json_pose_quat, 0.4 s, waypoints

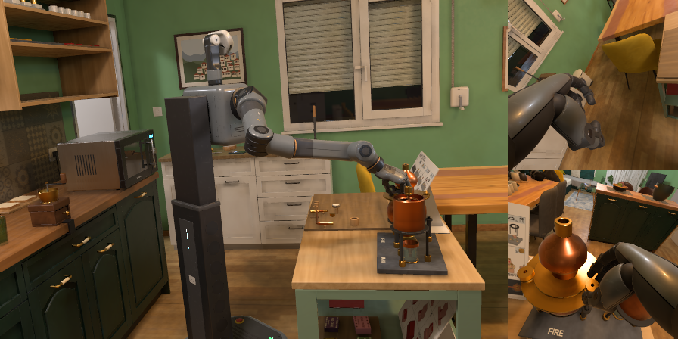R 279 -720 1006, 38 18 -91, 41 -91 -1, 27, tips 17 26 123, 26 69 125, 6 69 125, -13 40 66. L 521 351 1168, 0 0 -100, -100 9 0, 17, tips 17 -23 108, 26 -69 109, 6 -44 75, -13 -40 67. Base. Camera -1165 -1654 1464, 63 75 -20, 75 -65 -8
{"right": {"position": [0.279, -0.720, 1.006], "rotation": [0.050, -0.955, -0.206, -0.208], "gripper": 0.027, "thumb": [0.017, 0.026, 0.123], "index": [0.026, 0.069, 0.125], "middle": [0.006, 0.069, 0.125], "ring": [-0.013, 0.040, 0.066]}, "left": {"position": [0.521, 0.351, 1.168], "rotation": [0.000, 0.676, -0.737, -0.001], "gripper": 0.017, "thumb": [0.017, -0.023, 0.108], "index": [0.026, -0.069, 0.109], "middle": [0.006, -0.044, 0.075], "ring": [-0.013, -0.040, 0.067]}, "base": [0.000, 0.000, 0.000]}

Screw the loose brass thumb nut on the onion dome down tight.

{"right": {"position": [0.277, -0.721, 1.004], "rotation": [0.085, -0.897, -0.386, -0.199], "index": [0.025, 0.068, 0.125], "middle": [0.006, 0.068, 0.125], "ring": [-0.013, 0.040, 0.067]}, "left": {"rotation": [0.000, 0.675, -0.738, -0.001], "ring": [-0.013, -0.040, 0.066]}}
